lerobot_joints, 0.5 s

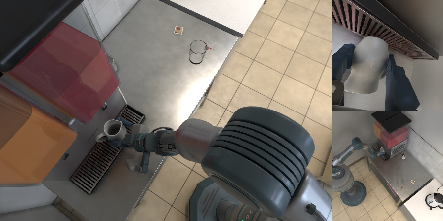R joints 5 54 109 -36 -44 12, 722 36 101, 78 34 -53, -39 92 0, 74. Torso joints 364. Camera 466 51 842, 19 -29 -94, -85 -53 -1
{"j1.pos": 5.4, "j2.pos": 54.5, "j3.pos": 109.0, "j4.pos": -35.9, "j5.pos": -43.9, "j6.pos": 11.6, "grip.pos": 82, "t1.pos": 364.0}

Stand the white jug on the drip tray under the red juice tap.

{"j1.pos": 6.7, "j2.pos": 58.1, "j3.pos": 105.8, "j4.pos": -27.9, "j5.pos": -43.5, "j6.pos": 8.3, "grip.pos": 70, "t1.pos": 364.0}
